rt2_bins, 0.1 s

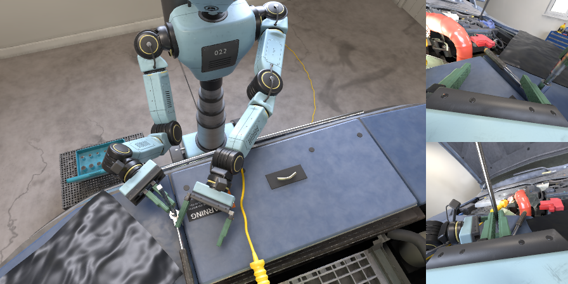R 599 -308 103, 86 51 7, 51 -86 -6, 9. L 671 -252 30, 72 -64 -26, -67 -74 -4, 110. Camera 830 -271 782, -47 16 -87, 31 95 1

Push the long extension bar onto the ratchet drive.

0 127 128 128 128 125 129 246 128 128 128 128 128 128 0
